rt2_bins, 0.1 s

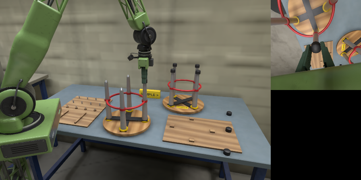R 631 138 249, 0 0 -100, 44 90 0, 28. Base. Camera 361 -764 584, 22 90 -37, 97 -24 -2

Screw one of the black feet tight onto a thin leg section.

0 128 128 128 127 128 97 200 128 128 128
